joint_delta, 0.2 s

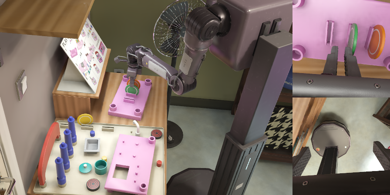R joints 121 45 -112 121 -79 18 164, 410 -170 1220, 0 0 -100, 0 -100 0, 110. L joints 6 0 4 82 6 -86 40, 486 258 896, 3 0 -100, 76 -64 2, 11. Torso joints 936. Base. Camera -754 1027 1995, 64 -45 -63, -53 -85 7

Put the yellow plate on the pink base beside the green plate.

R499499499498500500499500 L451484581551482492462500 B500500500
